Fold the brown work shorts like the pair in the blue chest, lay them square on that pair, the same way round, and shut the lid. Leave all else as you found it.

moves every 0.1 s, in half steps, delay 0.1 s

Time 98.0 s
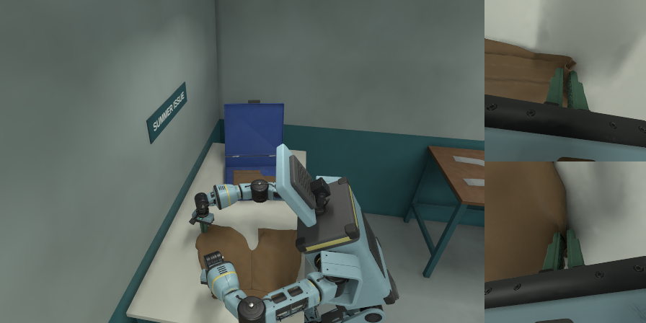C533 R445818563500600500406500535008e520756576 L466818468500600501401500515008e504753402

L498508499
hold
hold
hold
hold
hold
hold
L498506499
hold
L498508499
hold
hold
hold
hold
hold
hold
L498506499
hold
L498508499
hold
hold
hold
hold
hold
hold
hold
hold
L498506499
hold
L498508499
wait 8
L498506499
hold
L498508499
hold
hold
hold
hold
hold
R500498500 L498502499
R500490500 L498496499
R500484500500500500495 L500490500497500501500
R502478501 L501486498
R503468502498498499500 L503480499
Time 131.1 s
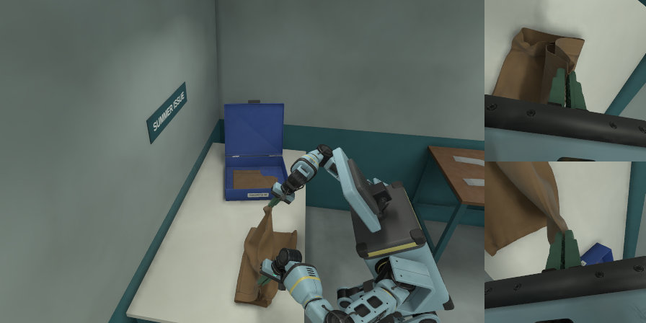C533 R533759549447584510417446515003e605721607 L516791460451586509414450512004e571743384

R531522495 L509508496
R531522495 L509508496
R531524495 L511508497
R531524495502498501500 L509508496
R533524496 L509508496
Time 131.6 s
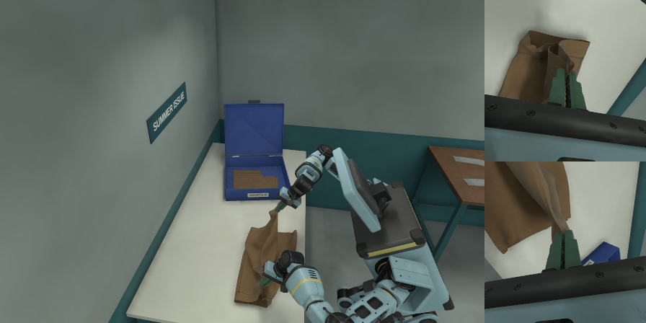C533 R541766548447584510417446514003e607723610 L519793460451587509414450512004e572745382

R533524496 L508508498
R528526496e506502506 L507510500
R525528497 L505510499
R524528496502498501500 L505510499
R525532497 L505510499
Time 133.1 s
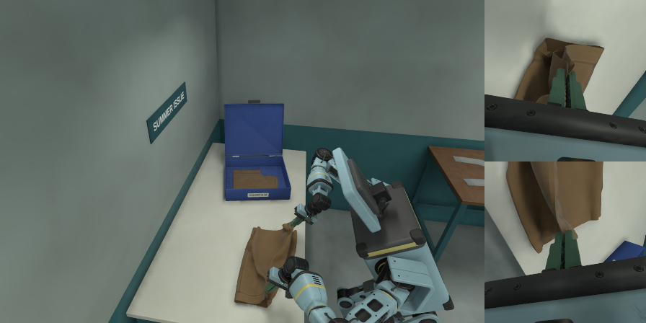C533 R562789545444582510419443511003e607731614 L524801458451587509414450512004e573748380

R513532498e493518500 L505510499
R513532498e492518498 L505510499
R515532498e492518498 L505512499
R515530498e492518498 L505512499
R514532499e494516499 L505514499
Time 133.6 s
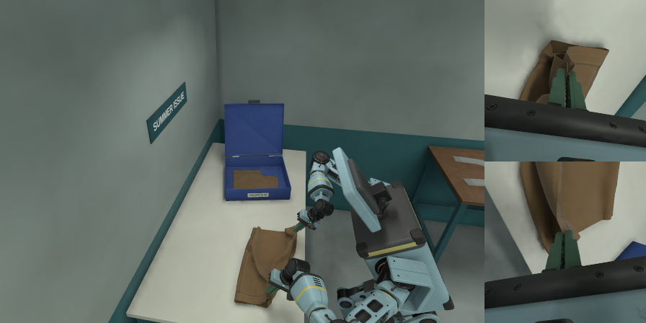C533 R566798544443582510419443511003e605736613 L525804458450586509414450512004e573750379

R513530498e494514499 L503510499
R508520498e497516498 L504508498e502500497
Re497506498
hold
hold
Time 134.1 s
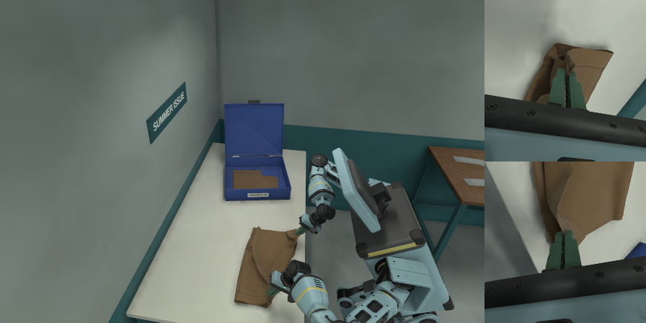C533 R568803544443582510419443511003e603740613 L526806457450586509414450512004e574749379

hold
hold
L499498502
R499498502
hold
hold
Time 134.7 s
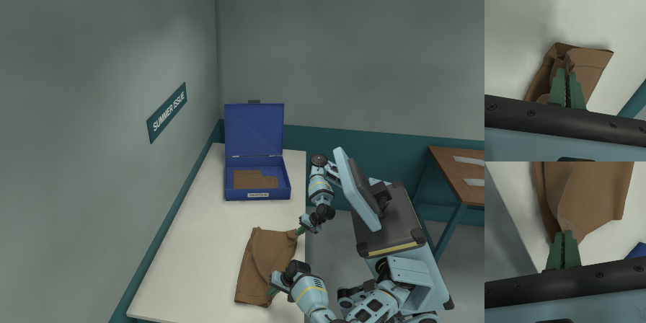C533 R568803544444582510419443511003e603740613 L526806458451587509414450512004e573749379

hold
R485486502 L490492501
R466474505 L480484502501500498500
R458468507498500499500 L475482503
R460468508 L475482503
R462468509 L475482503500500500500
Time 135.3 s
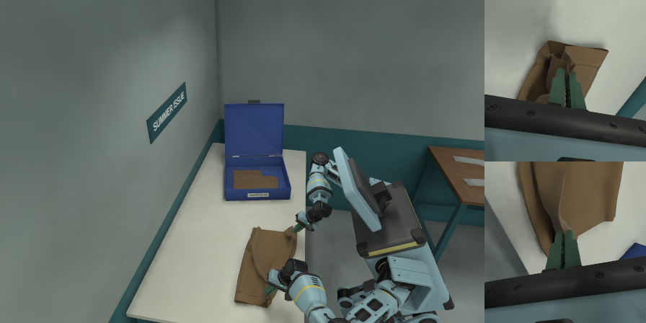C533 R563799545444582510419443511003e605737614 L523804458452587509414451512004e573748380

R462468509500500500500 L476482504
R460468508 L476482504
R461468507498500499500e505478496 L476482504498500499500
R461468507 L475482503
R461466507 L476482504
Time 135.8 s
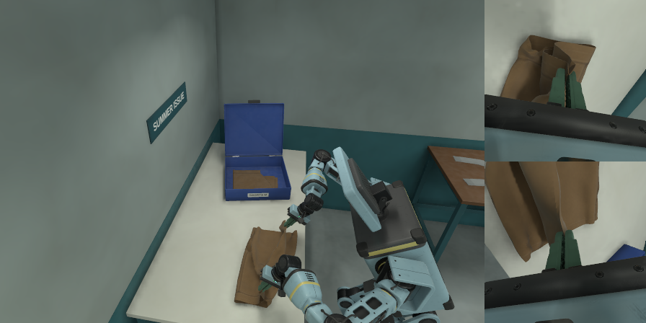C533 R552790547445583510418444512003e607733614 L517799459452587509413451512004e571747383

R460466508501502498500 L476480504500500500500
R460470508 L476484504
R460470508 L475484503501500498500e494488510
R462468509e499488495 L475482503e494486513
R463468508498500499500 L477482503
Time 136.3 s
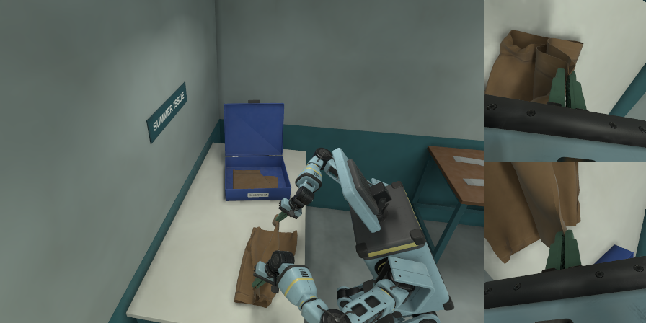C533 R542782549446583510417445513003e606730612 L510794460453588509413453512004e569745386

R461466507 L476480504500500500500
R461470507 L477488503
R458466507500500500500 L476482504
R458466507 L477484503
R461466507498500499500 L477484503
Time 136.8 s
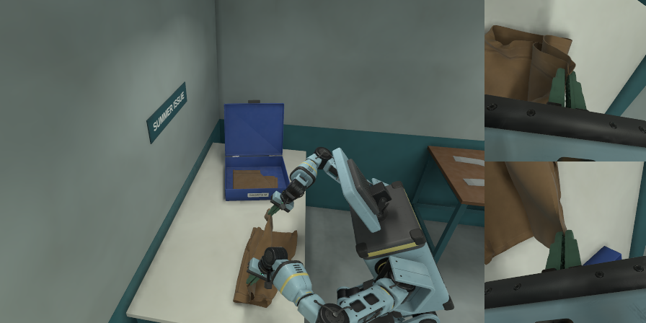C533 R531773551447584510417446513003e604727610 L504790461454588509412453512004e567743390

R461466507 L477486503
R459464506 L476484504
R459466506500502500500 L476484504
R460466508501502498500 L477484503
R461466507e486482473 L477484503
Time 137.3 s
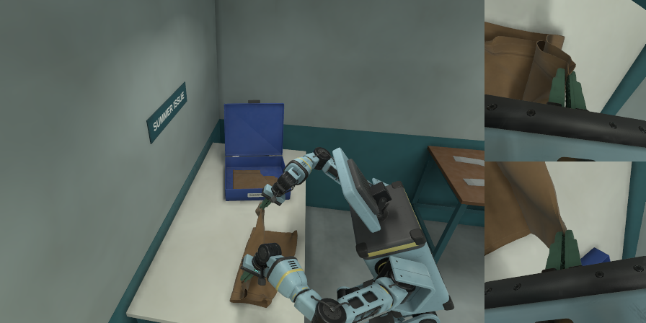C533 R520764553448585509416447514003e601725605 L497785462454588509412453513004e565742394

R459466506498500499500 L477484503
R461466507 L478484505
R460466508 L476486504
R459464506500500500500 L477484503
R459464506 L477484503
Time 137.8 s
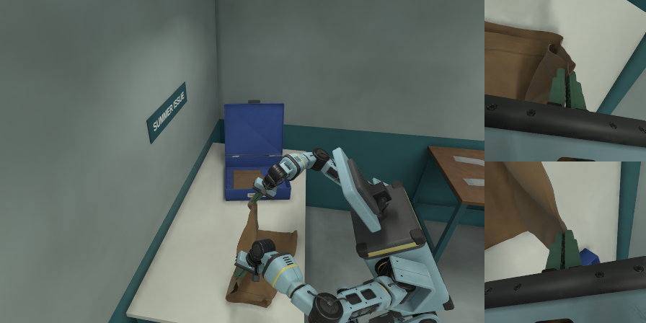C533 R510755555449586509415449515003e597721597 L491781463454588509413453512004e563740398

R461466507501500498500 L477484503
R460470508 L476486504
R458488507499502502500 L471496506
R457506505 L465508504
R457516505501500503500 L462516505
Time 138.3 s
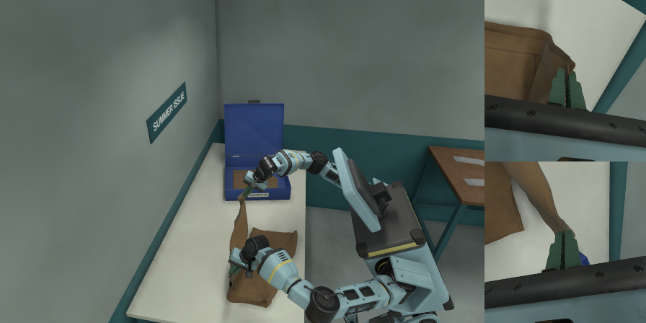C533 R499747557450586509415450515003e592720587 L485778464454588509413453512004e562739403

R457518505502500504500 L462514505
R456518506501500505500 L462514505
R462514505 L466514505
R476510504 L477508503
R493502500501500503500
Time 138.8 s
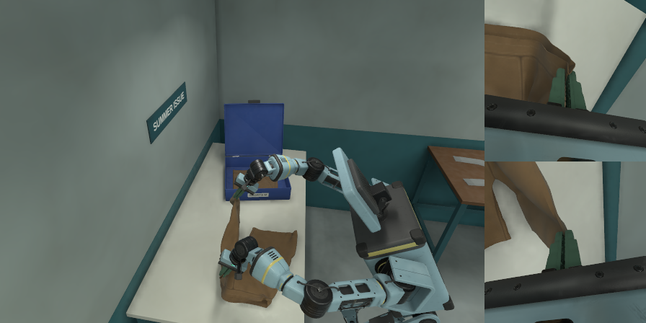C533 R487752558448585509416448515003e586725578 L475782466454588509412453512004e559742412

R500498500
L502500501
hold
L500502500498500499500
hold
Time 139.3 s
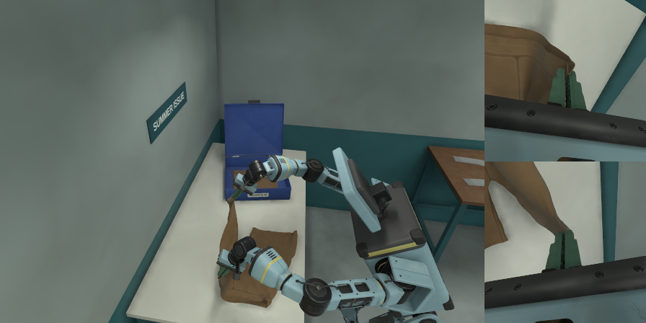C533 R486752558447585510417447515003e586725578 L474782466454588509413453512004e559742413

R498500499
hold
hold
hold
L500498500
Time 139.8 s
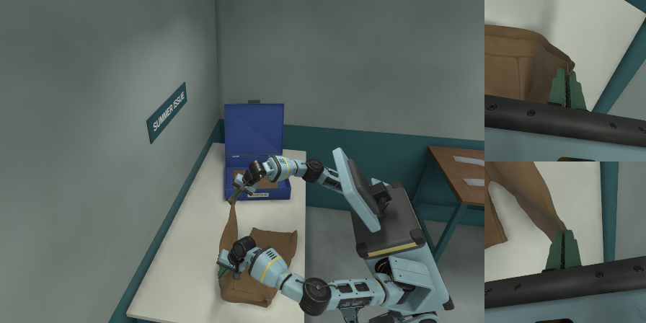C533 R486752558447585510417447515003e586725577 L474782466454588509412453513004e558742413

hold
hold
hold
hold
R515498498499500497500 L510496499
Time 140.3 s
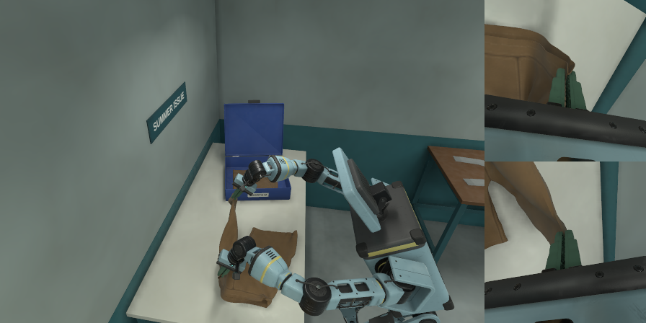C533 R486752558447585510417447515003e586725577 L474782466454588509412453513004e558742413

R531496495 L523494497
R537492497 L529490494e510486469
R537494497499500497500 L529490494
R535494496 L528492496500498500500
R535496496499500497500 L528494496
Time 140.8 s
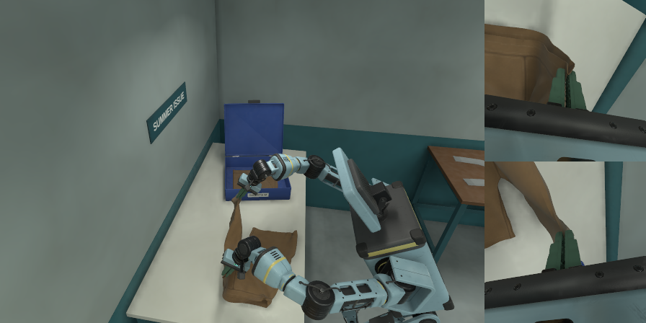C533 R493751557449585509416448515003e589723584 L479781465454588509413453513004e560740408

R535494496499500497500 L528492496
R535494496 L526490495
R536494494499500497500 L527492498
R535498496 L525494497
R533508496 L523502497
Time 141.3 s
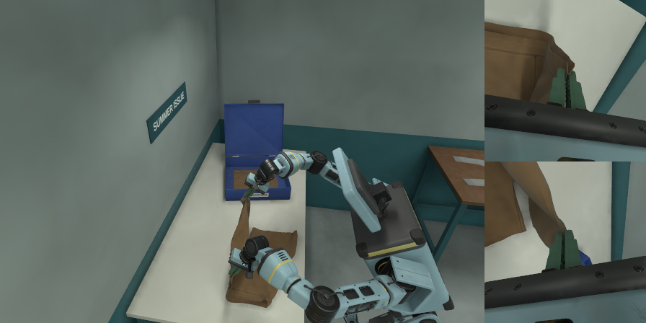C533 R503750556450586509415450515003e593721591 L486779464454588508412453512004e562739402

R530520497e517500527 L521510496
R530526497e517502527 L518514497
R531526495500498500500e515504525 L518514497502500501500
R531528495e515506525 L518514497
R531526495 L518514497
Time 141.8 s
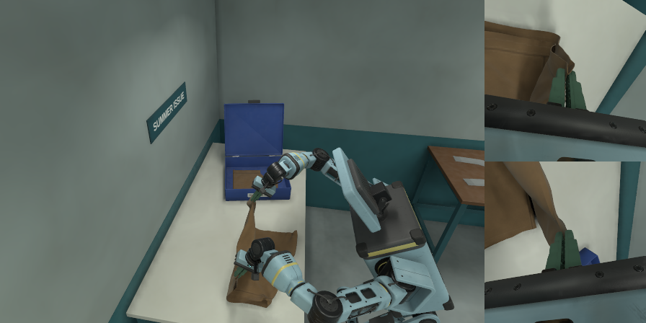C533 R511755555451586509415450515003e597721598 L492781463454588508413453512004e564740398

R530526497501500503500 L518514497
R530528497 L518516497
R531528495 L518514497
R530526497 L517514499
R529526494502498501500 L518514497
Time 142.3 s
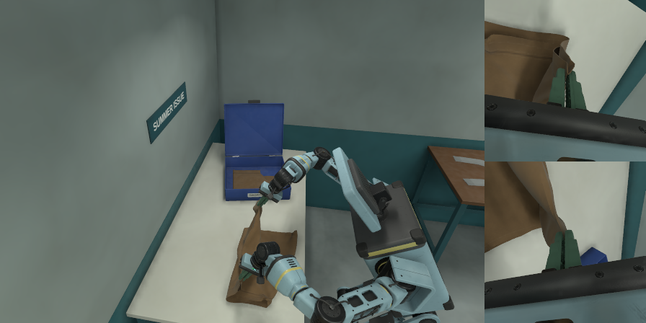C533 R519762554449586509416448514003e601723604 L497785462454588508413453512004e565741394

R529528494 L518514497
R531528495 L518514497
R530526497 L518514497
R529526499 L516514496
R528526496 L515514498
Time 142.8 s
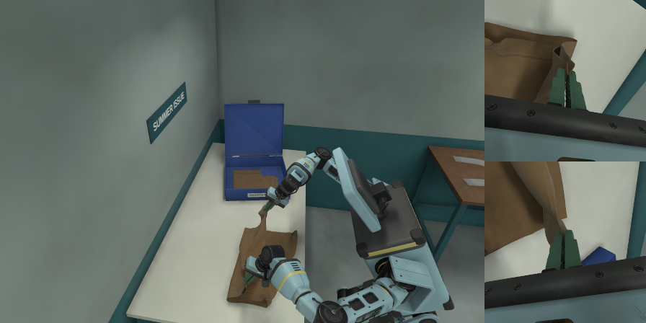C533 R527770553449585509416448513003e603726608 L502789462454588508413453512004e566743391

R528526496 L515514498
R528526496502500501500 L515514498
R528528496 L515516498
R528526496e508504510 L515516498
R528526496500498500500e508504510 L515516498e503500490
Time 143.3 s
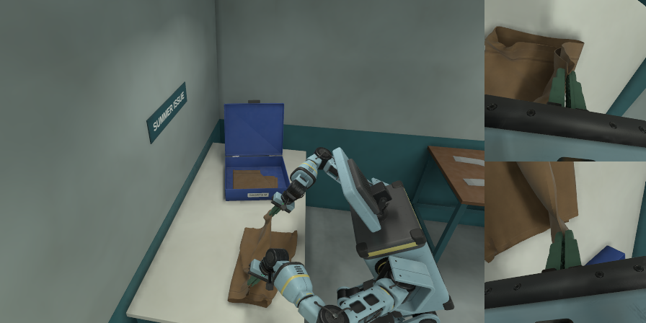C533 R535777552448585510416447513003e605728611 L506793461454588508413453512004e568745389

R526526495e506506509 L517514499
R528528496 L515512498
R528526496 L516516496
R527526498 L515516498
R527526498 L515514498
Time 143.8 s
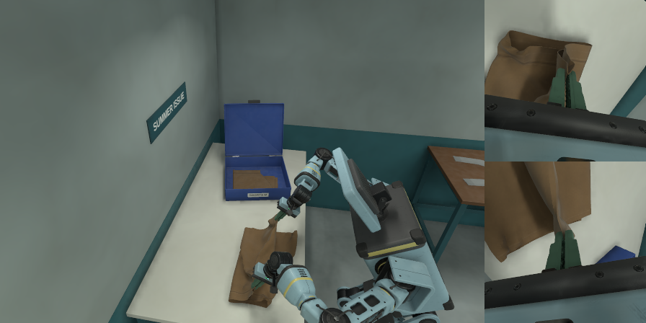C533 R542784551448585509416447512003e607730614 L510797460454588508413453512004e569746386

R528526496501500503500 L515514498
R528526496 L515514498
R528526496 L515514498
R526526495 L515514498
R526528495 L515516498
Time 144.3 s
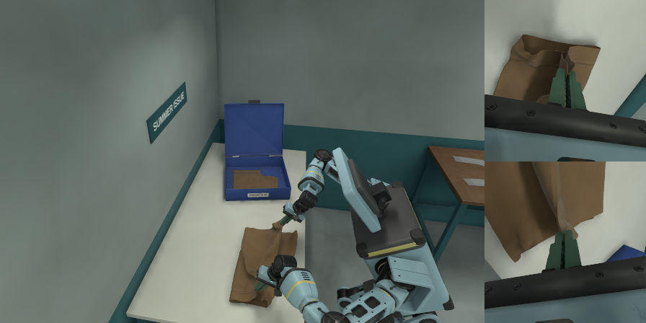C533 R549791550447584509417446512003e608734615 L514801460454588508413453512004e570747385

R527528498 L515514498
R527526498 L515512498
R528526496e498508499 L514512497
R526526495e499506502 L515514498
R526524495 L515514498e504500493
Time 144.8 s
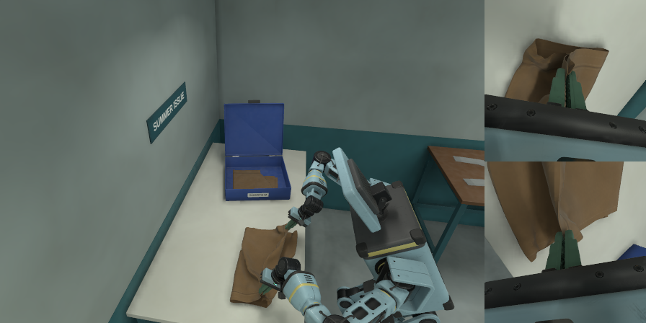C533 R556798549447584509417446512003e608737616 L518804459454588508413453512004e571749383

R526524495 L515512495
R525526497 L514510497
R528528496 L515516498
R525524497 L514514499
R515514498
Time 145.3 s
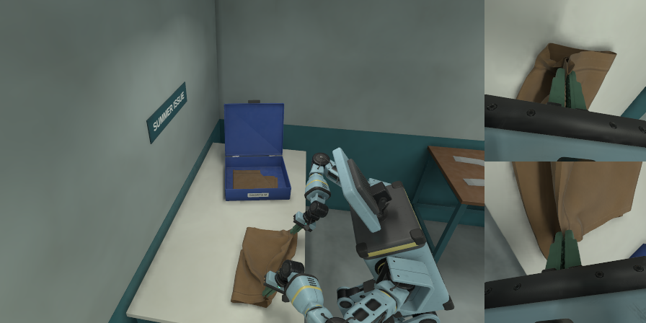C533 R563805548447584509417446512003e607741616 L522808458454588508412453512004e572750381

R505506499
hold
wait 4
L501500498
hold
R504504500 L503502499
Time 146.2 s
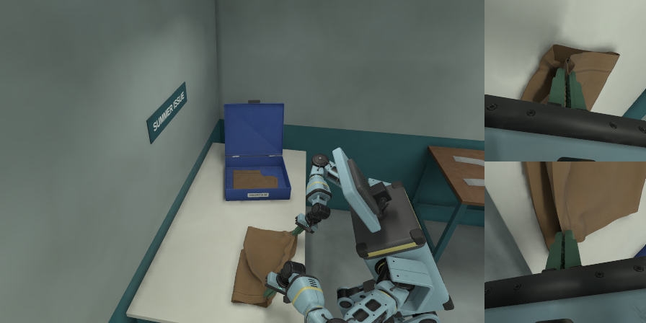C533 R565807547447584509417446512003e606742616 L523809458454588508413453512004e572751381

R506510501502498501500 L507506500
R507514500 L507506500500502500500
R507512500 L507506500
R509512501 L508506498
R509512501 L508508498
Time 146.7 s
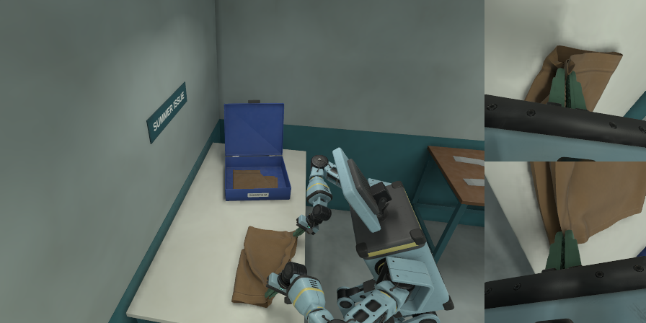C533 R567810547446584509417446511003e606744616 L525810458454588509413453512004e572751380

R509512501 L507506500
R507512500 L507506500
R504508500
hold
hold
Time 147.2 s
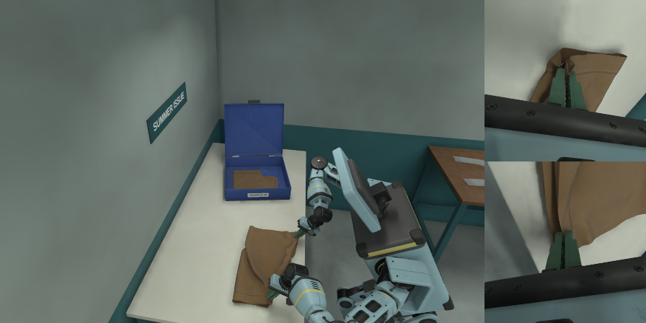C533 R569813547446584509417446511003e606746616 L526812458454588508413453512004e573752380

hold
R500500500500500500511 L500500500500500500510
L500500500500500500509
hold
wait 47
R500500500500500500513 L500500500500500500513
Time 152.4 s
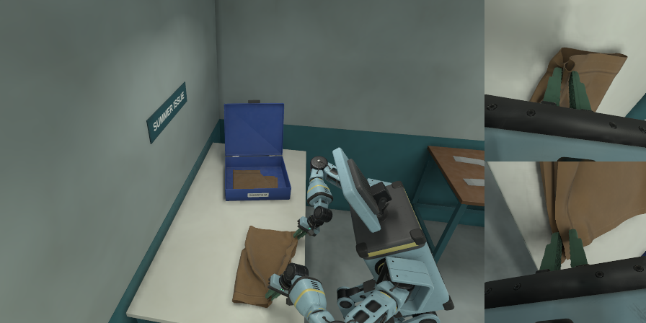C533 R569813547446584509417446511014e606746616 L526812458454588508413453512013e573752380

hold
hold
hold
R500496500500500500504 L502498501500500500504
R503484499500500496500 L505484499
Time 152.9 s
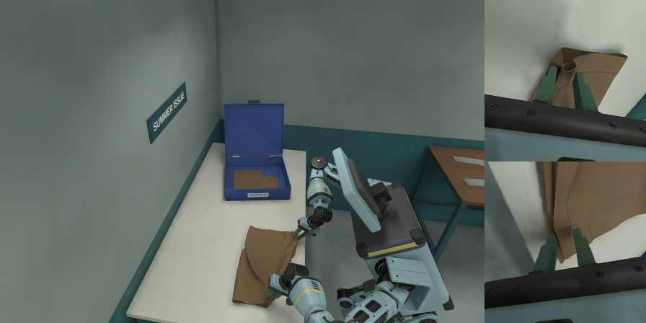C533 R569813547446584509417446511031e606746616 L527812458454588508413453512030e573752380

R505468499498500492504 L511466497500500500504
R507462500497502489500e510464503 L514458497e505490496
R505460499498500487503 L513458498500502500503e506476494
R502458501500496484500 L501458498496504495500
R499454502500492481503 L490454501494508491503
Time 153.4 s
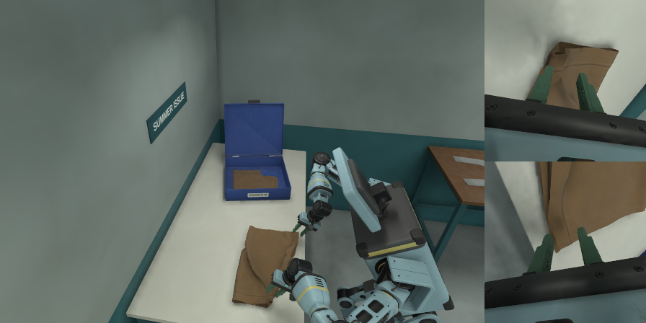C533 R570804547454588508412453511038e608739617 L529803457454588509413453513037e574749378

R497452501501488479500 L486452503493510489500
R498452499501488479504 L486450503493512489504
R498452499501488479500 L485450502493512489500
R498454499501490479500 L485454502493510489500
R500472500501494487500 L492472502495506492500
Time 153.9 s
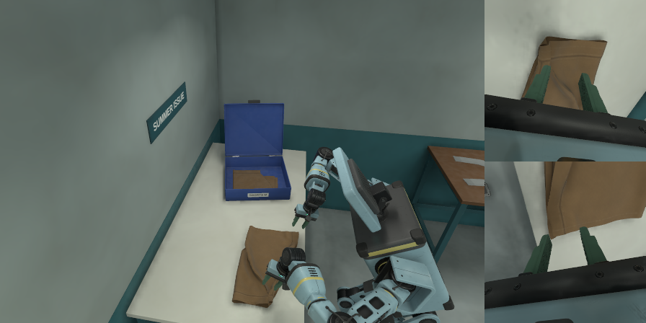C533 R570791547471595505404471502045e611731617 L526789458464593507410464525044e572742382

R500490500500498496500
hold
hold
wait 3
R502502501
hold
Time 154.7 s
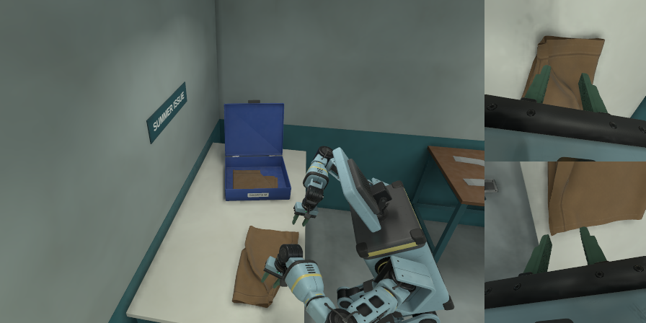C533 R570789547474597505403474500045e611730617 L525787458466594506410466527044e571740383

hold
hold
B502502500
B508507500
L498502499 B516514499
B523521499
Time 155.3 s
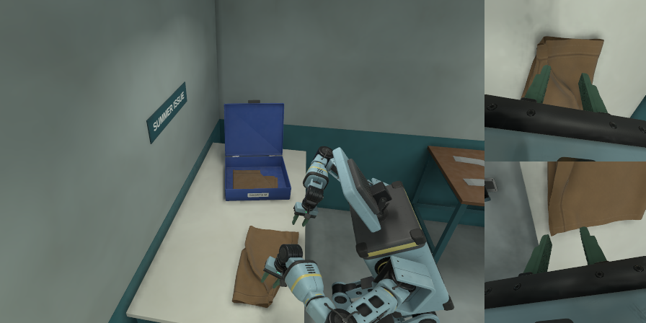C533 R569789547474596505403474500045e609730616 L524787457466594506410466527044e570740382

B529527499
B533531499
B535533499
B535533498
B533531498
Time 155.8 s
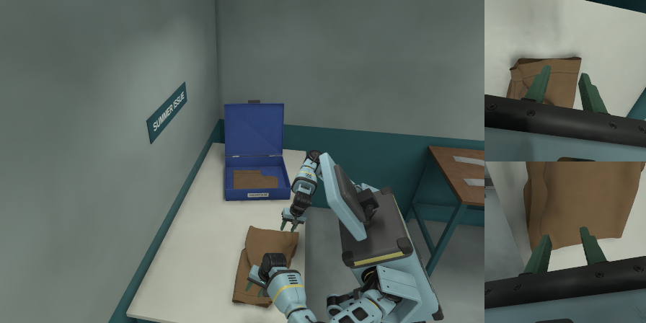C533 R551789535474597505403474500045e592730605 L506787446466594506410466527044e552740371

B529527499
B523522500
B515515500
B507507499
hold
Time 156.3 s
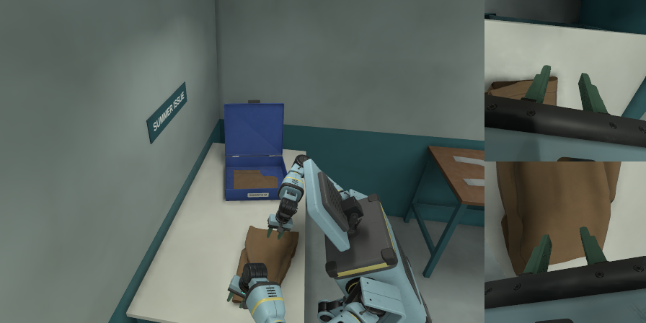C533 R534789525475597506403475501045e576730594 L489788436467594507410466528044e535740361

hold
hold
R498500499
hold
hold
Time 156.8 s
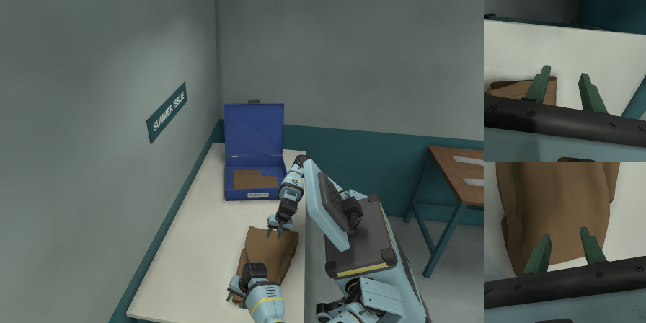C533 R535789525474597505403474501045e576730594 L489787436466594506410466528044e535740361

hold
R498502476504486498500 L499502509498514496500
R495502450508474495504 L497504517495526492504
R492502439509468494500 L496506518496532491500
R494502440509466494500 L496506518496532491500
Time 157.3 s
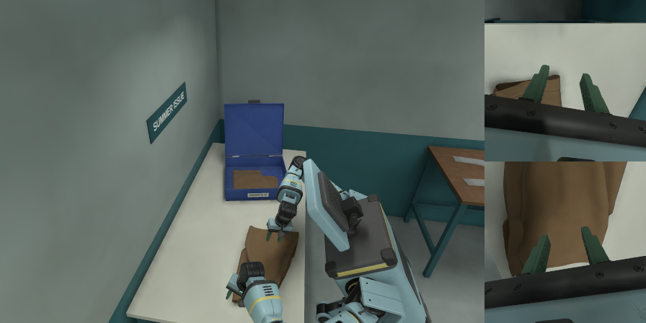C533 R534789518476597506403477488049e572729590 L489788438471595508413470539048e534740362

R495502443508468495500 L497506520495532492500
R495502443508468495504e461490446 L499504521495534492504
R493504442509468494500e463486445 L497504520495534492500
R494502440509468494500 L497504520494532491500
R494502440509468494500 L497504520494532491500
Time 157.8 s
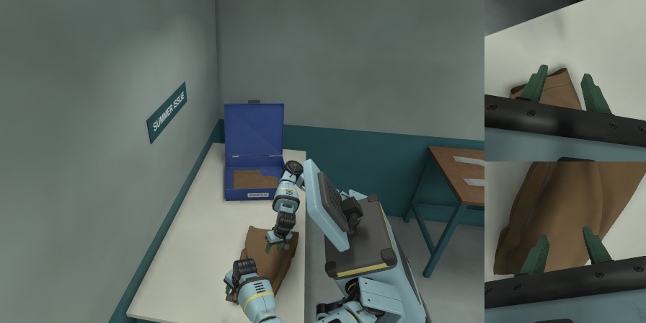C533 R532790503480598507411484458053e560727575 L488789444481598512428478565052e531741367

R495502443508468495504 L497504520496532491504
R495502443508468495500 L496504518496532491500
R495502443509466494500 L497506517495532492500
R493504442507468492500 L499504518495532492500
R493504442506468494504 L499504518495532492504
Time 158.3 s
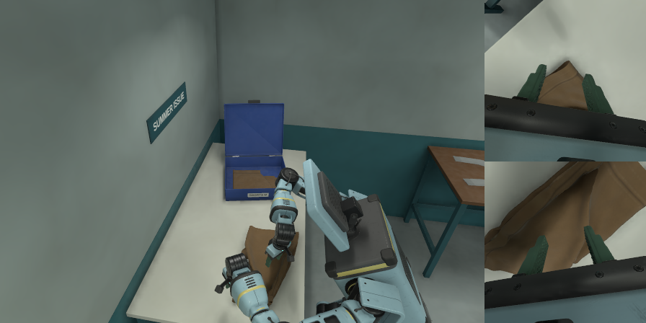C533 R531790487483598510427494432057e552727559 L487790448493599511449487585056e527742374

R493502442508468495500 L496504518495532492500
R495504443508468495500 L499506518495532492500
R492514448508470495500 L505514519499532495500
R490524454508472495500e489510444 L511524521502532497500e495510516
R489528456508472495500 L514530520504532498500e495508511
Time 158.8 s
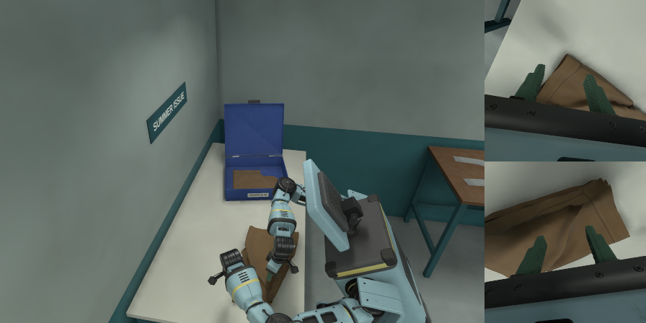C533 R529793472485598512449503414061e547729543 L487793454502600509476491597060e524744382

R489528456507472497500 L515530521504532498500e495512511
R489530456507472497500 L515530521505532499500e496520507
R489530456508472495500 L514530523505534499500
R489528456508472495500 L514528520504534498500
R490524459507476497500 L514524520503530499500
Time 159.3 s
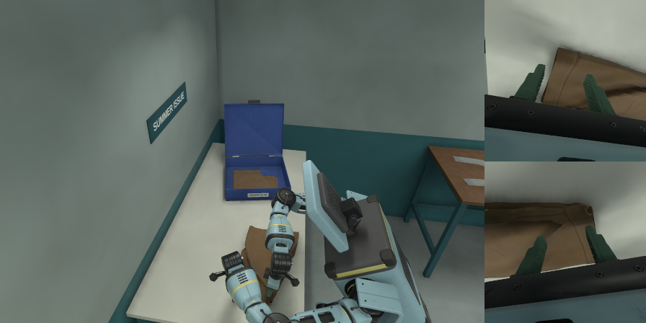C533 R526801460486598516473511404061e545734529 L491801459508599512507488599060e523748384

R494518475504484498500 L509518512503518499500
hold
R500500500
L500498500500500500500
hold
L500500500
